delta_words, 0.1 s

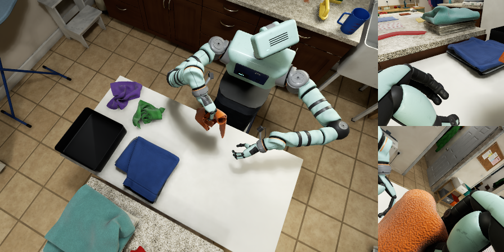R 100 822 373, 11 97 -21, 46 -24 -85, 6, tips 8 20 104, 18 38 104, 3 40 106. L 251 1041 295, -54 75 39, 59 0 81, 25, tips 13 -22 103, 18 -59 104, 3 -61 105. Base. Camera 2014, 1 93 37, 100 -1 0

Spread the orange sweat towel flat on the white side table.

R right 0 close 6t511541480i495476484m502485491 L right 3 up 10 away 20 tipaway 5 cw 2 tipleft 6 open 6t499505501i500498501m500500501 B500500500
